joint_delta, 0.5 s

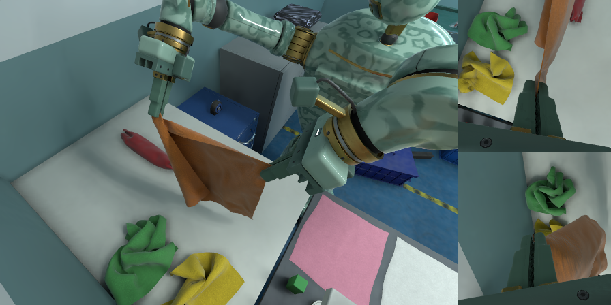R joints 134 49 -93 82 116 -89 142, 681 -299 1119, 62 11 -77, -76 -13 -63, 2. L joints 128 3 -87 45 144 -93 -11, 662 -43 1118, 22 -51 -83, -98 -15 -16, 2. Torso joints 190. Base. Camera 854 4 1405, -50 -34 -79, -61 79 4

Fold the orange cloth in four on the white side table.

R428519499537426581480501 L466597438754241744581501 B500500500
